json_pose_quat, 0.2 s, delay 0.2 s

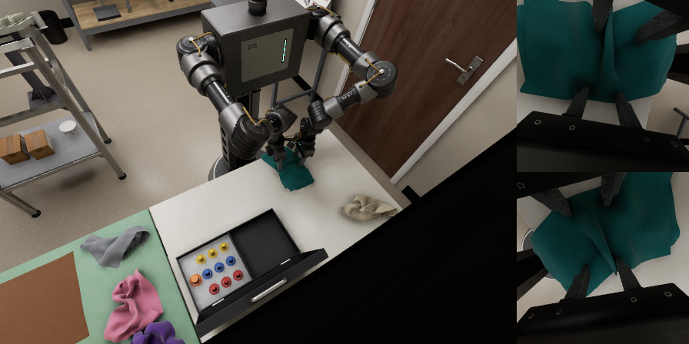R 363 -47 859, 15 8 -99, 97 -21 13, 47. L 384 53 855, 0 -11 -99, -98 18 -2, 48. Base. Camera 896 -499 1835, -46 30 -84, 49 87 5
{"right": {"position": [0.363, -0.047, 0.859], "rotation": [0.018, 0.773, 0.628, 0.084], "gripper": 0.047}, "left": {"position": [0.384, 0.053, 0.855], "rotation": [0.032, 0.637, -0.769, 0.042], "gripper": 0.048}, "base": [0.000, 0.000, 0.000]}

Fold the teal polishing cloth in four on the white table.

{"right": {"position": [0.361, -0.047, 0.859], "rotation": [0.032, 0.775, 0.624, 0.096], "gripper": 0.055}, "left": {"position": [0.384, 0.053, 0.853], "rotation": [0.031, 0.638, -0.768, 0.044]}}
